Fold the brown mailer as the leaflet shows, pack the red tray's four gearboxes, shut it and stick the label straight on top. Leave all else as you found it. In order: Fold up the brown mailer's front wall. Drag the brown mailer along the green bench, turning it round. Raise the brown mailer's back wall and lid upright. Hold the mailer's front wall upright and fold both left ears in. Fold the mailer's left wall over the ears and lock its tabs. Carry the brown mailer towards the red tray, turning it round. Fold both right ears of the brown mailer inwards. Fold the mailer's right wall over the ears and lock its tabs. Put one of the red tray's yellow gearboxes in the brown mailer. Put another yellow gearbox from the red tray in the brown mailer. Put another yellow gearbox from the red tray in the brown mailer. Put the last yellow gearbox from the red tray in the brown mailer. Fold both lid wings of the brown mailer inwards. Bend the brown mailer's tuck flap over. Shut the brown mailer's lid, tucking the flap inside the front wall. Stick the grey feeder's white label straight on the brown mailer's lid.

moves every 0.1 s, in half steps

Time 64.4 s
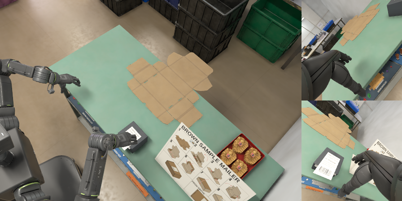C562 R475772340500600500587500550080t513490603i518589604m503590605r489590602l476588586e439751257 L396794425499600500413499450081t513510603i518411604m503410605r489410602l476412586e307770439

R499498499 L499498499
R499496499 L499496499
R499490499e501490501 L499490499e501490501
R499480499e501480501 L499478499e501480501
R499468499e500468500 L499466499e500466500
R497456497e501460501 L499456499e501458499
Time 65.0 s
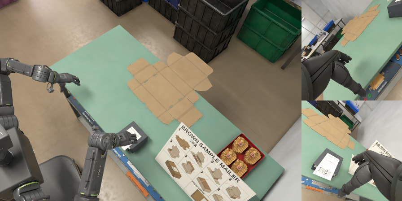C562 R475769340500600500587500550080t513490603i518589604m503590605r489590602l476588586e439748257 L396791425500600500413499450081t513510603i518411604m503410605r489410602l476412586e307767439

R497444497e500452503 L499446499e501450499
R499436499e499446504 L499436499e504444499
R499440499e499446504 L499440499e503444500
R499444499e500448503 L499444499e503446500
R500448497e501450501 L499450499e501448501
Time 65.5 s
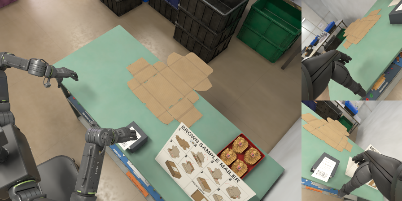C562 R475757340500600500587500550080t513490603i518589604m503590605r489590602l476588586e438737258 L396779425500600500413499450081t513510603i518411604m503410605r489410602l476412586e308756439

R500448497e501450501 L500448497e501448501
R500448497e501448501 L500446497e503448500
R499446499e501448501 L499444499e503446500
R499444499e501446501 L497444497e500446500
R499446499e501446501 L497446497e500446500
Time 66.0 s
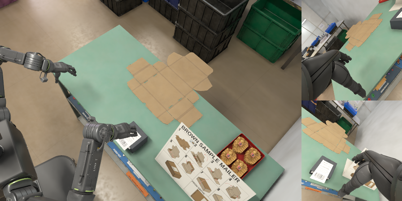C562 R476747340500600500587500550080t513490603i518589604m503590605r489590602l476588586e438726258 L397768425499600500413499450081t513510603i518411604m503410605r489410602l476412586e308744439

R497446497e500446500 L499446499e500446500
R497444497e500448500 L499444499e501446499
R499446499e501448501 L499446499e503448500
R499446499e501448501 L499446499e501446501
R499448499e501446501 L499448499e501446501
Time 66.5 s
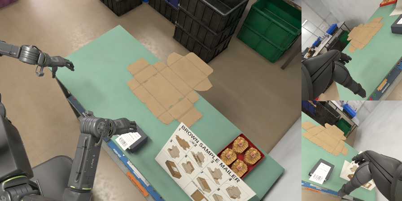C562 R475735340500600500587500550080t513490603i518589604m503590605r489590602l476588586e438714258 L396757425499600500413499450081t513510603i518411604m503410605r489410602l476412586e308733439

R499444499e501446501 L499444499e501444499
R497444497e500446503 L497444497e501446499
R497446497e500448503 L499446499e501448499
R497450497e500452500 L499450499e501450501
R499450499e501450501 L499450499e503450500
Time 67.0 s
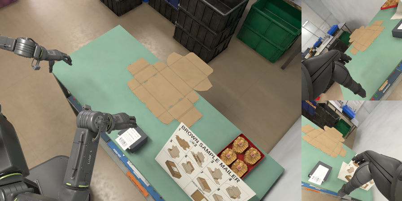C562 R475722340500600500587500550080t513490603i518589604m503590605r489590602l476588586e438703257 L396744425500600500413499450081t513510603i518411604m503410605r489410602l476412586e308721439

R499450499e501450501 L500450497e501448501
R499448499e501448501 L499448499e501446501
R499450499e503448500 L497450497e500446500
R500458497e503450497 L497456497e499450501
R500468497e501462499 L497468497e500462500
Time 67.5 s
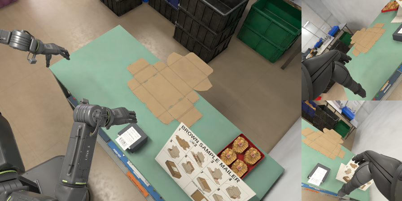C562 R475712340500600500587500550080t513490603i518589604m503590605r489590602l476588586e439691257 L396734425499600500413499450081t513510603i518411604m503410605r489410602l476412586e307710439

R497482497 L499480499
hold
hold
R499496499
hold
hold
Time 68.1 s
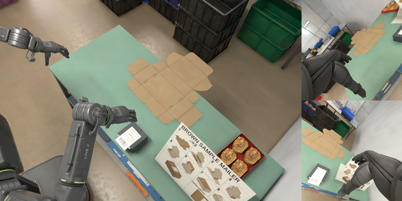C562 R475710340500600500587500550080t513490603i518589604m503590605r489590602l476588586e438689257 L396732425499600500413499450081t513510603i518411604m503410605r489410602l476412586e307708439

hold
E492505
E468518
E434536
E403553
E386563
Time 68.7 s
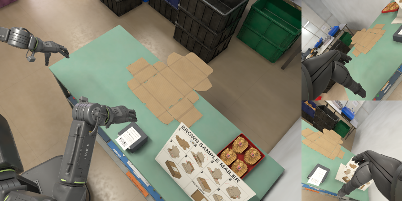C562 R475710340500600500587500550080t513490603i518589604m503590605r489590602l476588586e438689257 L396731425499600500413499450081t513510603i518411604m503410605r489410602l476412586e307707439

E389562
E411549
hold
hold
hold
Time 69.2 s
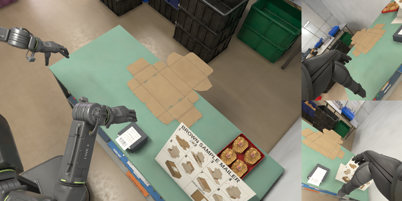C562 R475710340500600500587500550080t513490603i518589604m503590605r489590602l476588586e438689257 L396731425499600500413499450081t513510603i518411604m503410605r489410602l476412586e307707439

hold
hold
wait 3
Li499500500m500508500r500503501
Li497500500m500529494r500520500l501510505
Li496500500m501546476r501549484l504536503
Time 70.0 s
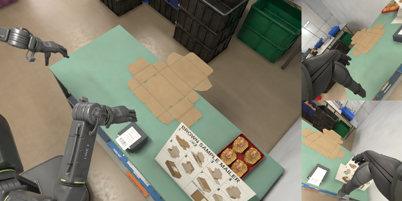C562 R475710340500600500587500550080t513490603i518589604m503590605r489590602l476588586e438689257 L396731425499600500413499450077t513510603i516411604m503431602r489424603l477418589e307707439

Li496500500m502541464r502550462l506553484
Lm503522468r502532458l505542462
Lm501507483l502518465
Lm500502494l500501481
Lm500501495l500498494
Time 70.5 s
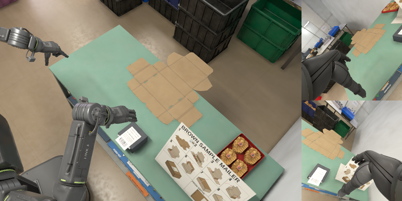C562 R475710340500600500587500550080t513490603i518589604m503590605r489590602l476588586e438689257 L396731425499600500413499450060t513511603i513412604m505463566r492467559l482467553e307707439

Lr500499496l500500496 B501499502
B505496509
B513490522
B521484538
B529479551
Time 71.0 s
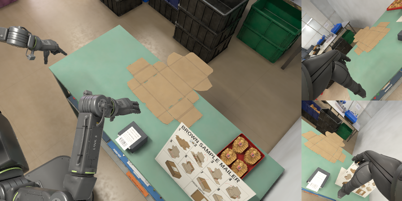C562 R480709350500600500583500556080t513490603i518589604m503590605r489590602l476588586e448689263 L395731428500600500418500443060t513511603i513412604m505464562r492466556l482468550e306707436

B536475561
L502500499 B541472569
B544470576
B545469578
B545469577
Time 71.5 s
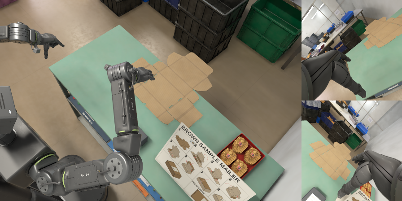C562 R492710381500600500567500574080t513490603i518589604m503590605r489590602l476588586e482689291 L391732438500600499433499426060t513511603i513412604m505464562r492466556l482468550e302707424

B542471572
B538474566
B532477556
B525482544
B517487530
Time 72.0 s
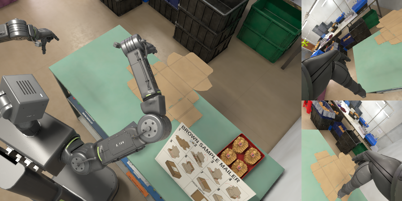C562 R496710415500600500549500587080t513490603i518589604m503590605r489590602l476588586e506689323 L385732447500600499452499412060t513511603i513412604m505464562r492466556l482468550e300708413

B509493515
hold
hold
hold
hold
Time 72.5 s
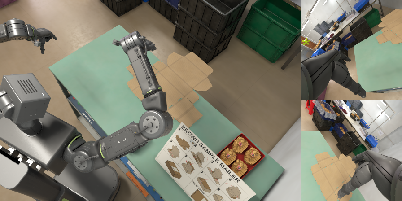C562 R495709416500600500547500588080t513490603i518589604m503590605r489590602l476588586e508689327 L383731447500600500453500412060t513511603i513412604m505464562r492466556l482468550e301708412

hold
hold
hold
hold
R506534515502486501500t500504501i500496501m500496500r500496500l500497502e507514504 L534524500506504505500t500496501i500504501e527470512
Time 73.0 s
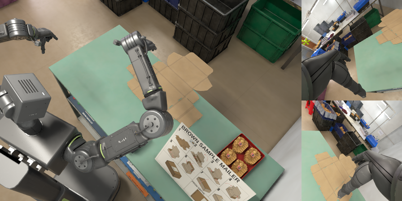C562 R496710417500600500547500588080t513490603i518589604m503589605r489590602l476588586e508689327 L384732447500600500453499412060t513511603i513413604m505464562r492466556l482468550e301708412

R516572537503474500500t500509501i500491501m500491500r500491500l500493504e518532513 L570550504514506512500t500492501i500509498e558448527
R526604550504464501500t500511501i500488501m500488500r500488500l500491504e526550519 L601570504518510515500t500489497i500512491e586436541
R532612555506464502500t500513500i500488500m500488500r500488500l501490504e529560522 L612572503517514514500t500488491i500510489e601446548
R532610553507464501500t500511500i500489500m500488500r500488500l501491502e526562522 L612570497515516510500t500488487i501509489e609458547
R529608550509466502500t500511500i500490500m500488500r500489500l500491501e522562526 L610566493512518507500t500490489i500503494e613470545
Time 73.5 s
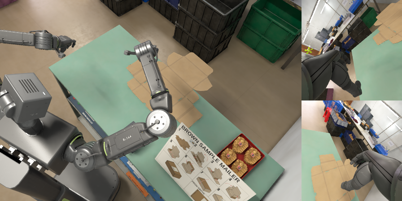C562 R501729427499600502526498597055t513505605i518572606m503574605r490574602l477575591e513698331 L403744449490599510447504415035t513494597i513429595m505464562r492466556l482468550e318696420

R527606549510470501500t500512500i500494500m500496500r500494500 L608564489512520505500t500496494i500503496e615486544
R531608550510474501500t500502500i500499500m500499500r500499500l500498500 L611564486509522502500t500497498i500503499e615504544
R537608549508476499500t500504500i500497500m500498500r500498500l500498500 L612562484507522501500t500497499i500504499
R540608549508478499500t501519496i500488498m500492499 L612562481504520498500t500490499i501509498m500500498r500500498l501499498
R541608547508482499500t500500499i500499500m500498500 L612560479503520497500t500498500i500502500m500499500r500500499l500499500
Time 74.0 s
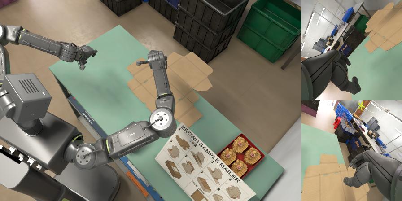C562 R508752438498600507506493600034t513518604i518563605m503566605r490567602l477568591e516711337 L427758447489598518435507424023t513486590i513436591m505464562r492466555l482467550e342696428

R544606544508486499500t500495500 L610560474501520496500t500501500i500498501m500500501r500500501
R546606541507488498500m500502500 L608560473499522494500r500500501l500500501e604532516
R548606540505490497500i500502500 L608560470498522493500e600536511
R550608537503492497500 L608558470496520492500t500501500e597542505
R547602534501494496500 L608558468495518491500e595550501
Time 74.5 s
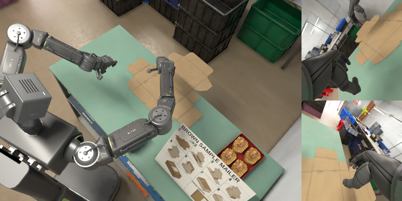C562 R519778449498599510495490599040t513513604i518566605m503565605r490566602l477568591e514726346 L453772441495598518424508436025t513487590i513434592m505464563r492466556l482467550e365702431

R533572523 L608556465493518489500e591554498
R517536511501500496500 L606556463493518489500e586558494
L605556462492516488500e586562488
L604554459489516488500e581566484
L606554458487514487500e582568477
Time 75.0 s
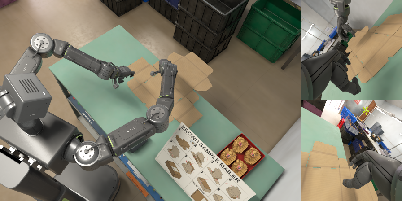C562 R523784451500599511495489599040t513513604i518566605m503565605r490566602l477568591e512732351 L477784433504599511417509445025t513487590i513434592m505464563r492466556l482467550e384714429

L599552460487514487500e574564473
L568538471e552548478
L534518484495504493500
hold
hold
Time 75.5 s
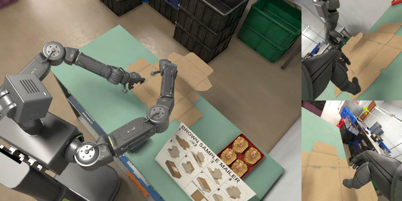C562 R523785451500599511495489599040t513513604i518566605m503565605r490566602l477568591e512732351 L488791429509599505415510448025t513487590i513434592m505464563r492466556l482467550e394722426

hold
hold
hold
R495496496 L496498499
hold
hold
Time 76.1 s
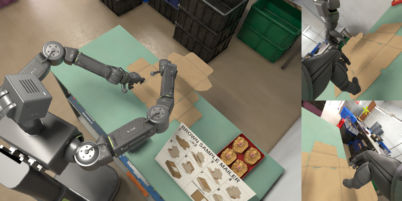C562 R523784451499599511495489599040t513513604i518566605m503565605r490566602l477568591e512732351 L488790429509599505415511448025t513487590i513434592m505464563r492466556l482467550e394722426

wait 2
R496502499 L496502499
R496514499e496516507 L496514499e501518498
R496532499e496536507 L496534499e501538498
R496550499e496556505 L498552499e504558498
R497560500e496564505 L498562499e503566500
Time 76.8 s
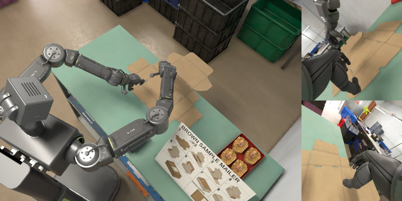C562 R523788451500599511495489599040t513513604i518566605m503565605r490566602l477568591e512737351 L488794429509599505415511448025t513487590i513434592m505464563r492466556l482467550e394727426

R497564497e496564505 L498564499e503566500
R497558497e496558505 L496558499e503558500
R497546497e496550505 L496546499e501550498
R497528497e496540505 L497528497e501538498
hold
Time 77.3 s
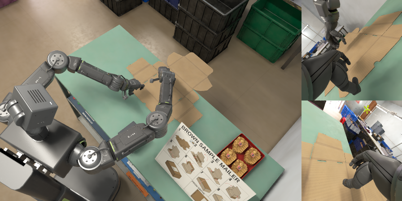C562 R523802451500599511495489599040t513513604i518566605m503565605r490566602l477568591e512748351 L488808429509599505415510448025t513487590i513434592m505464563r492466556l482467550e394739426

hold
hold
hold
L497500500
L497500500
R497518500
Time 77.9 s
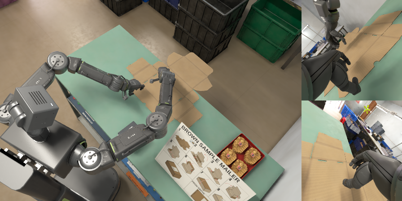C562 R523802451500599511495489599040t513513604i518566605m503565605r490566602l477568591e512749351 L488808429509599505415510448025t513487590i513434592m505464563r492466556l482467550e394740426

R499550502
R499580502
R500596500
R500590500
R498574499500500500500
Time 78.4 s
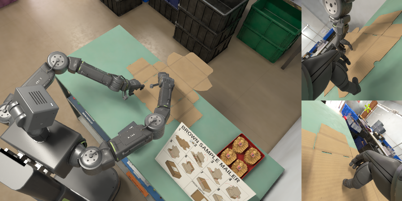C562 R523817452499599510495490599040t513513604i518566605m503565605r490566602l477568591e510759353 L488808429509599505415510448025t513487590i513434592m505464563r492466556l482467550e394740426

R498552499
R495540496
R498536499
Rt501497502
hold
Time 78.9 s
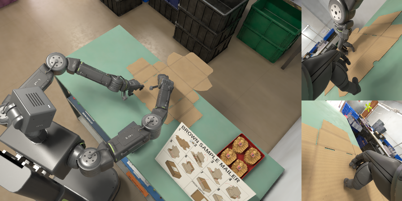C562 R523820451499600510495490599037t512516603i518566605m503565605r490566602l477568591e507761356 L487807428509599506415511448025t513487590i513434592m505464563r492466556l482467550e394740426

Rt501496503
hold
R497536500t501495502
hold
Rt501494502
hold
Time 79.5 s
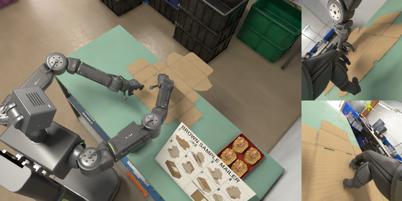C562 R523820451499600509495491599038t512515604i518566605m503565605r490566602l477568591e507761356 L487807428509599506415511448025t513487590i513434592m505464563r492466556l482467550e394740426

Rt502494502
Rt502493501 L503518505
R498536499 L508542509
L509566511500502500500
Rt503493501 L511576512
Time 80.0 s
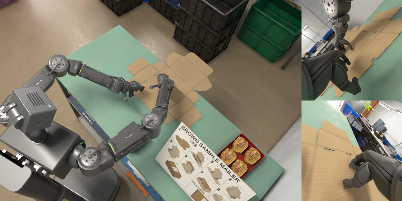C562 R523820452500600509495491599038t512514605i518566605m503565605r490566602l477568591e507761356 L488813429509599506415511449025t513487590i513434592m505464563r492466556l482467550e395744425

Rt503492501 L511566509
L509550508
L506534505
L506528505e503528497
L511520509e500536497
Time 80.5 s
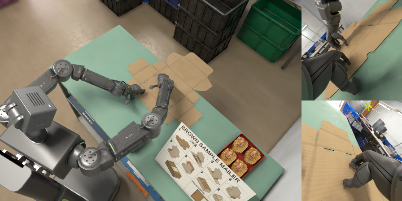C562 R523820452500600509495491599039t512514605i518566605m503565605r490566602l477568591e507761356 L489823430509599506415511449025t513487590i513434592m505464563r492466556l482467550e397752424

Rt503492501 L520514517e506536492
Rt503491501 L523506522e508534491
L523506522e509528489
L517506517e506522492
Rt504490500
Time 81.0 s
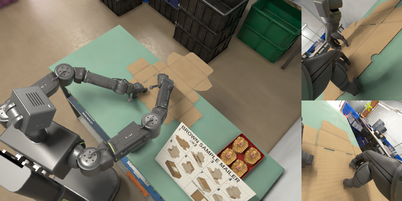C562 R523819451500600509495491599038t511515605i518566605m503565605r490566602l477568591e507761356 L493824433509599505414510449027t514489591i513434592m505464563r492466556l482467550e398759423

hold
hold
Rt505489501 L508506506t499497500
Rt506489501 L508502506e501508498
R501536498 L508498506t499496499e497510500
Rt506489502 L506494508t499495499e496512502
